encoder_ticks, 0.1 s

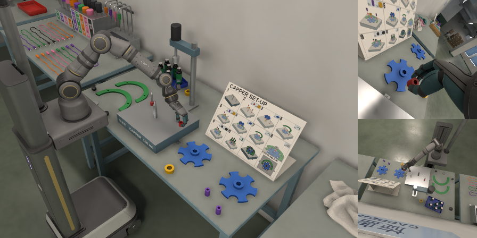R joints 21 36 -26 96 -28 30 74, 392 -397 149, 0 0 -100, -4 -100 0, 14, tips 13 25 104, 21 51 105, 5 52 105. Torso joints 585. Base. Camera -375 -1205 1082, 53 57 -63, 74 -68 1
2292,2459,1753,3137,1729,2391,2893,14,13,25,104,21,51,105,5,52,105,585,0,0,2048

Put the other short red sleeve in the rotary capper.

2200,2405,1763,3173,1683,2452,2977,0,15,41,99,19,44,102,5,44,102,586,0,0,2048
